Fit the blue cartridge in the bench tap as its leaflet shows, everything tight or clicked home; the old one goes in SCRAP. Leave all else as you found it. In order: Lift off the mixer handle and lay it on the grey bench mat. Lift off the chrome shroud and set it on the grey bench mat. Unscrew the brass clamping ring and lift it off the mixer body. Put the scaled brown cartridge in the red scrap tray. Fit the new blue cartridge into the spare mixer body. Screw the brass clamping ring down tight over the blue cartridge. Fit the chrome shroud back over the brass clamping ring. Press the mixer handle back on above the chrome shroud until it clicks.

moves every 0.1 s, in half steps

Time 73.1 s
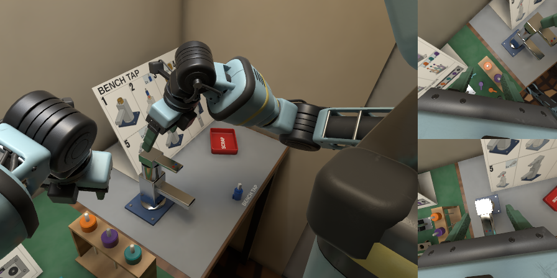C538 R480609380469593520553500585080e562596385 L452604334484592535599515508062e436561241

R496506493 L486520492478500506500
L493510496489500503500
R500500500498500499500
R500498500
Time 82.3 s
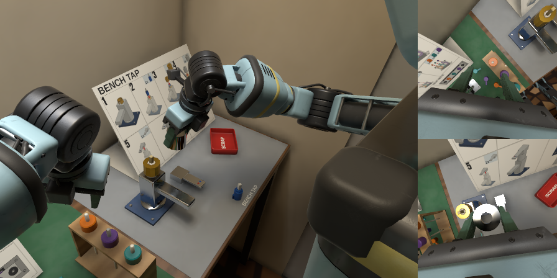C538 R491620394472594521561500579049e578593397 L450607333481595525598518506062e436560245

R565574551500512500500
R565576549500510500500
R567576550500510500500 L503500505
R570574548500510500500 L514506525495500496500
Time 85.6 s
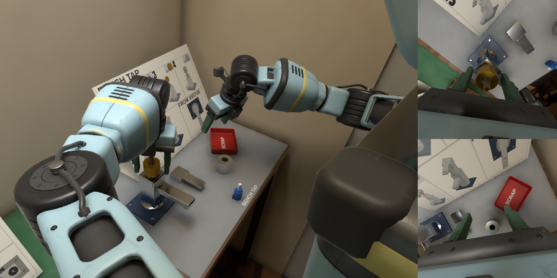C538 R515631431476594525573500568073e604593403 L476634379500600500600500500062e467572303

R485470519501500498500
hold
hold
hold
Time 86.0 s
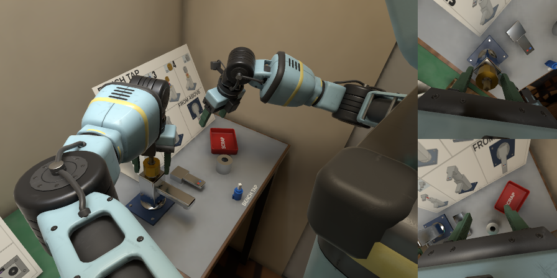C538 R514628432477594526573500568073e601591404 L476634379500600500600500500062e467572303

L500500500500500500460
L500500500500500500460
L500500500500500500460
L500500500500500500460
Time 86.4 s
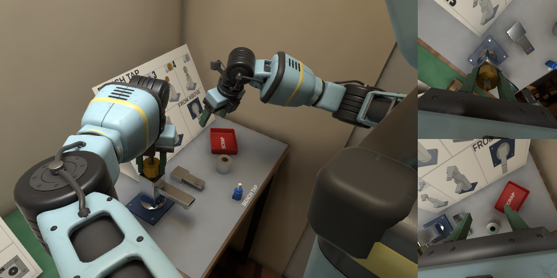C538 R514628432477594526573500568073e601591404 L476634379500600500600500500042e467572303

L502500501500500500490
L502500501500500500490
L502500501500500500490
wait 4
L502500501500454500500
L502500501500408500500
L502500501500390500500e498502499
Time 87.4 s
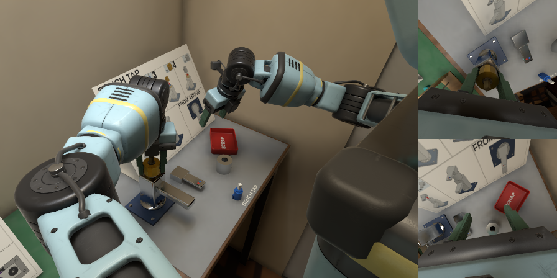C538 R514628432477594526573500568073e601591404 L476634379500600500595500533042e467573303

L502500501500390500500
L502500501500390500500
L502500501502390501500
L500500500501390502500
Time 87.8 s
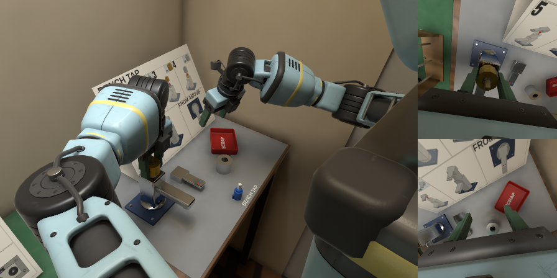C538 R514628432477594526573500568073e601591404 L476634379500600500540500592042e467574303

L500498500499392502500e502502499
L500498500500392500500
L500498500500390500500
L500498500499390502500
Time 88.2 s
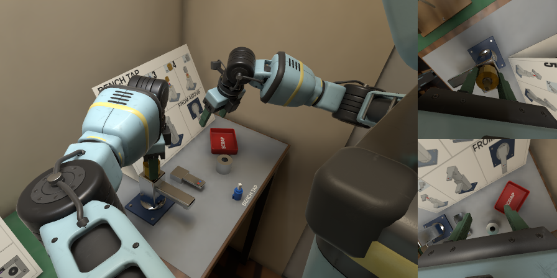C538 R514628432477594526573500568073e601591404 L476634380501600500460500591042e467575302

L500498500499392502500
L500498500499392502500e502504499
L501498498499390502500
L501498498499390502500
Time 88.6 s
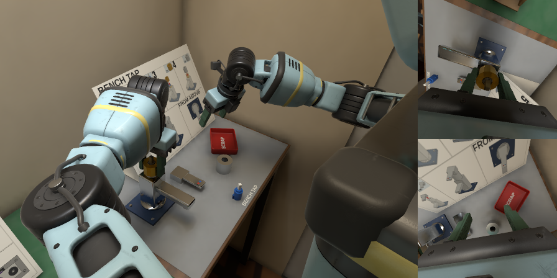C538 R514628432477594526573500568073e601591404 L476634380500600500405500532042e468577302

L501498498499392502500
L500498500501392502500e504504499
L500498500499392502500
L500498500499390502500
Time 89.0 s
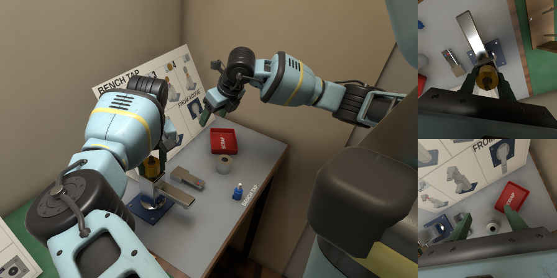C538 R514628432477594526573500568073e601591404 L476634380501600500412501453042e469579302

L500498500499390502500
L501498498499392502500
L500498500499392502500e504506501
L500498500499390502500
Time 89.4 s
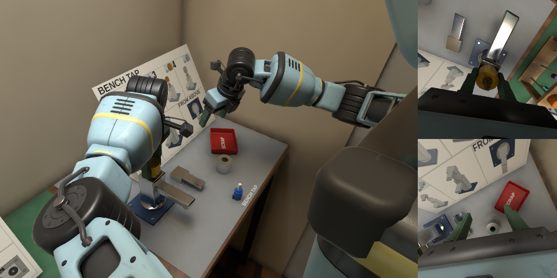C538 R514628432477594526573500568073e601591404 L476634379501600500474501403042e470582302

L500498500499390502500
L500498500499392502500
L500498500499392502500
L502498501499392502500e508506502
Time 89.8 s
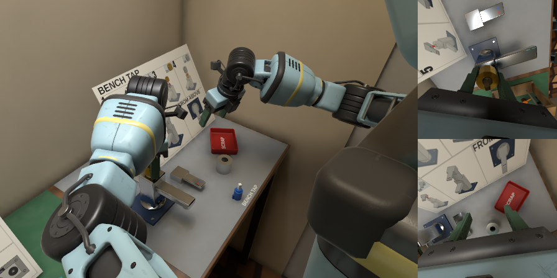C538 R514628432477594526573500568073e601591404 L476634379500600500554500416042e472585302

L502498501500400500512
L500498500500436500500
hold
hold
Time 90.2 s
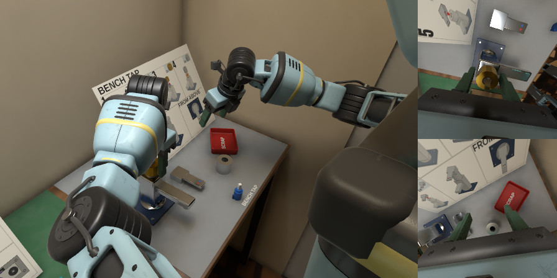C538 R514628432477594526573500568073e601591404 L476633379500600500587500451054e473586302

hold
L500500500
hold
hold
L500500500500544500500
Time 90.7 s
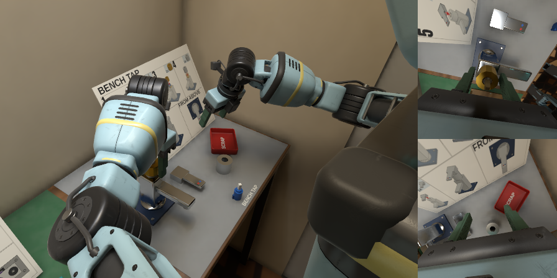C538 R514628432477594526573500568073e601591404 L476634379500600500584500446054e473586302

L500500500500590500500
L500500500500608500500
L500500500498608499500
L500498500498608499500e489480501
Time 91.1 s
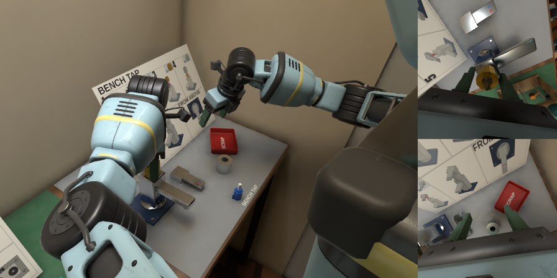C538 R514628432477594526573500568073e601591404 L476634379500600500520500402054e471584302

L500500500500608500500
L500500500500608500500
L500500500499610498500
L500500500499610498500
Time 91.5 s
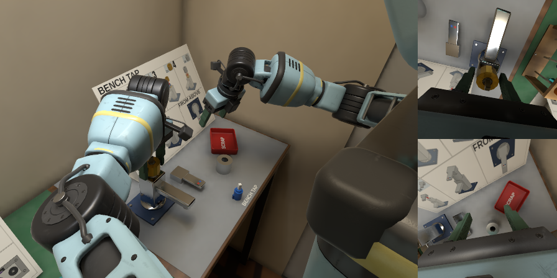C538 R514628432477594526573500568073e601591404 L476634379500600500442500419054e470581302

L500500500500608500500
L500500500500608500500e492484500
L500500500500608500500
L500498500500608500500
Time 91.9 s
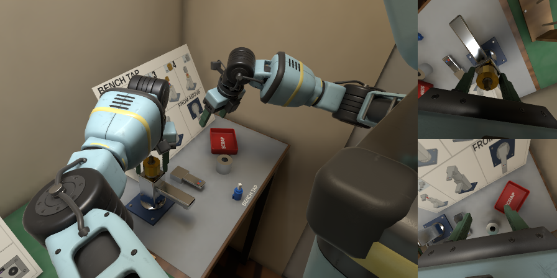C538 R514628432477594526573500568073e601591404 L476634379500600500401500487054e468578302

L500500500498608499500
L500500500498608499500
L502500501501610498500
L500500500501608498500e494486500
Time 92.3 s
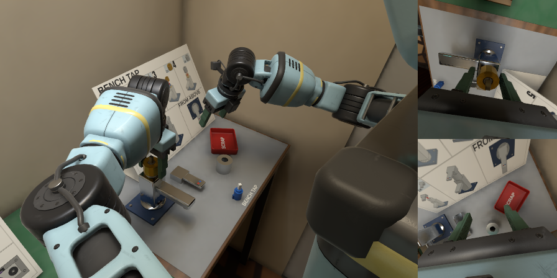C538 R514628432477594526573500568073e601591404 L476634379500600500423500564054e468577302

L500500500500608500500
L500498500500608500500
L500500500500608500500
L498500499500608500500
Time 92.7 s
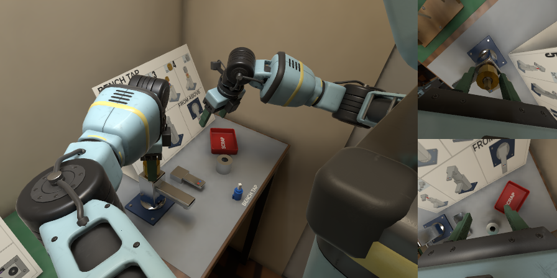C538 R514628432477594526573500568073e601591404 L476634379500600500495500600054e467575302

L500500500500610500500
L500500500500608500500e498486501
L500500500500608500500
L500498500498608499500
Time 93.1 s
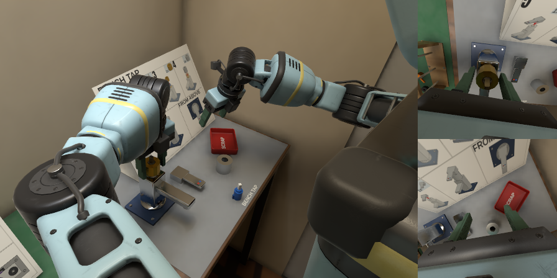C538 R514628432477594526573500568073e601591404 L476633379500600500570500572054e467573303

L500500500498608499500
L500500500501610498500
L500500500501602498500
L500500500500562500500
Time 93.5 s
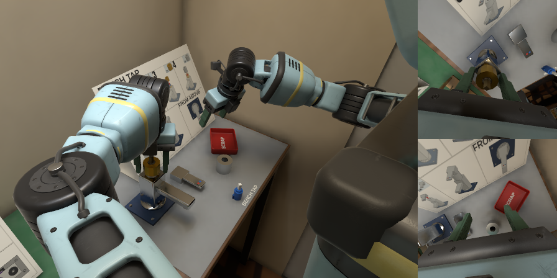C538 R514628432477594526573500568073e601591404 L476633379500600500600500505054e467572303

L500500500500522500500
hold
L500500500500500500460
L500500500500498500460
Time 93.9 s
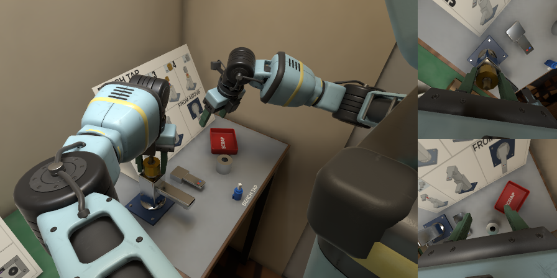C538 R514628432477594526573500568073e601591404 L476633379500600500600500500041e467572303

L500500500500498500460
L502500501500500500490
L502500501500500500490
L502500501500500500490
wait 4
L502500501500454500500e498496499
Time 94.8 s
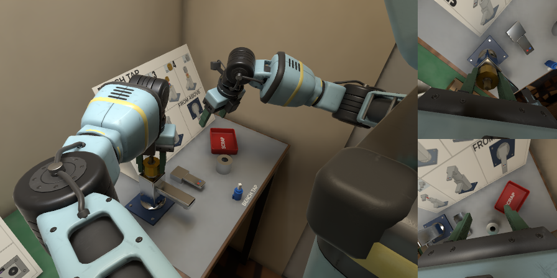C538 R514628432477594526573500568073e601591404 L476633379500600500600500505041e467572303

L502500501500408500500
L502500501500394500500
L502500501500392500500
L502500501500390500500e501502498
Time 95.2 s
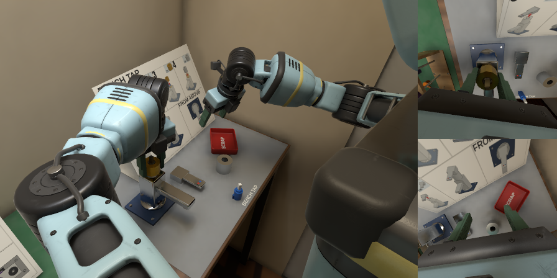C538 R514628432477594526573500568073e601591404 L476633379500600500566500575041e467573303

L502500501499390502500
L502500501499392502500
L500500500499392502500
L500500500499390502500
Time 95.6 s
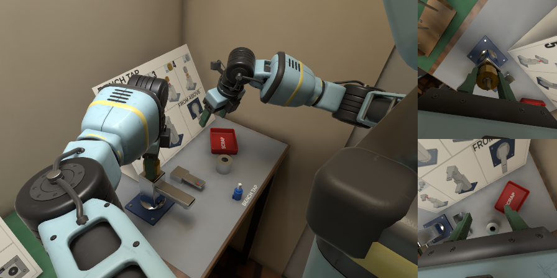C538 R514628432477594526573500568073e601591404 L476633379501600500489500599041e467574302

L500500500499390502500
L500500500499392502500e502502501
L500500500499392502500
L501500498500392500500
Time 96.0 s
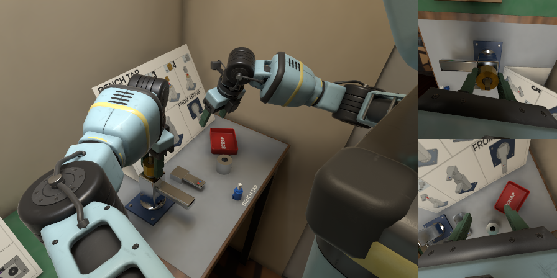C538 R514628432477594526573500568073e601591404 L476633380500600500420500560041e467576302

L501500498500392500500
L500500500500390500500
L500500500499390502500e504506501
L500500500499392502500
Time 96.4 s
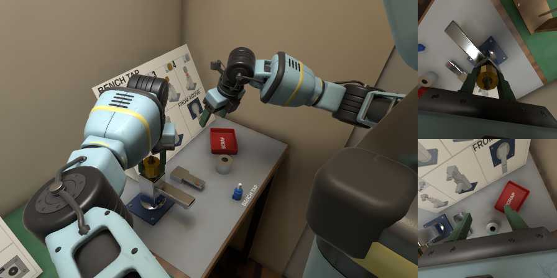C538 R514628432477594526573500568073e601591404 L476633380500600500402500482041e468578302

L500500500499392502500
L501500498501392502500
L500500500501392502500e504508499
L500498500499392502500
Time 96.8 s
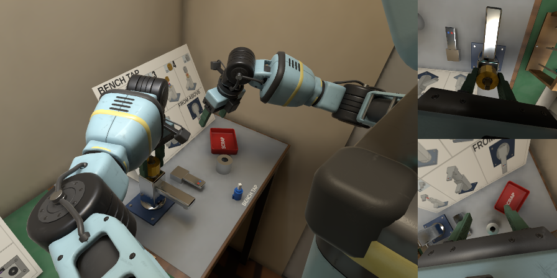C538 R514628432477594526573500568073e601591404 L476633379500600500446501416041e469580302

L500498500499390502500
L500498500499390502500
L500498500499392502500e506508502
L500498500499392502500
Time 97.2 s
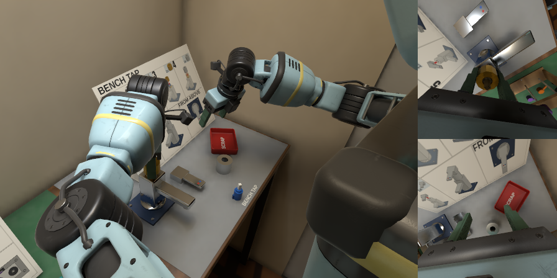C538 R514628432477594526573500568073e601591404 L476633379500600500525500403041e470583302

L500498500500390500500
L500498500500390500500
L500498500500400500513e508508502
L500498500500438500500
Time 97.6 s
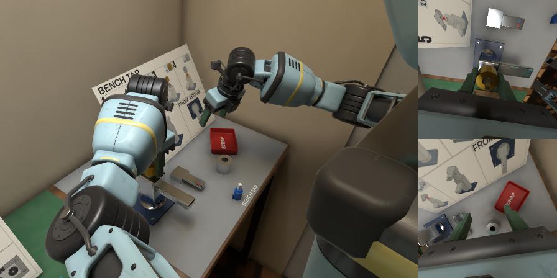C538 R514628432477594526573500568073e601591404 L476633379500600500585500447049e472586302

L500498500500478500500
hold
hold
hold
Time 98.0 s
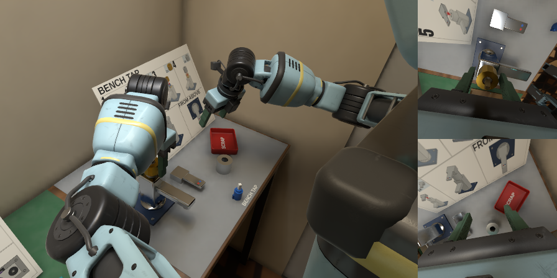C538 R514628432477594526573500568073e601591404 L476633379500600500587500450054e472586302

L500502500500546500500
L500502500500592500500
L500500500500606500500
L500498500500608500500
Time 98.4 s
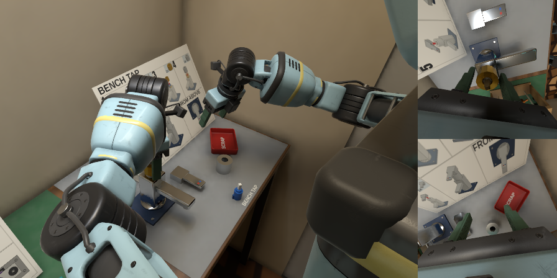C538 R514628432477594526573500568073e601591404 L476633379500600500540500408054e471584302

L500500500498608499500e489480501
L500500500498608499500
L500498500500608500500
L502500501501610498500
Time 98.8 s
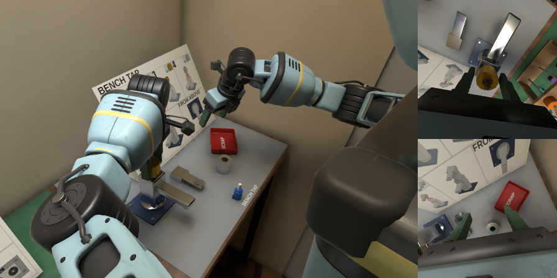C538 R514628432477594526573500568073e601591404 L476633379500600500460500408054e469581302

L500500500500608500500
L500500500498608499500
L500500500498608499500e496482501
L500500500500610500500
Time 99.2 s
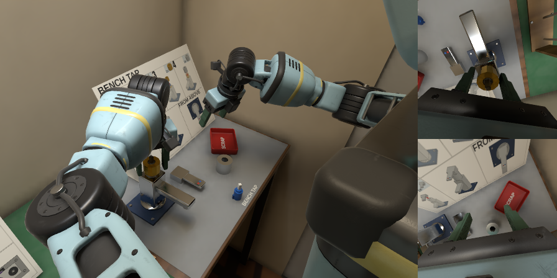C538 R514628432477594526573500568073e601591404 L476633380500600500405500467054e468579302

L500498500500610500500
L501502498499608498500
L500500500499608498500
L500500500500608500500
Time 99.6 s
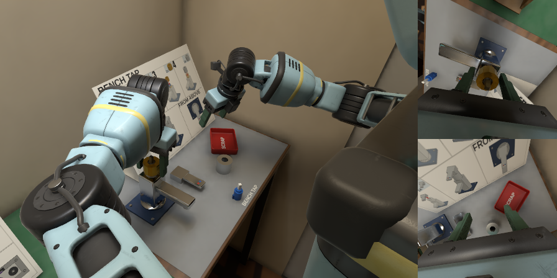C538 R514628432477594526573500568073e601591404 L476633379500600500412500547054e468577302

L502498501500608500500e496486501
L500500500500608500500
L498500499500608500500
L500500500500608500500
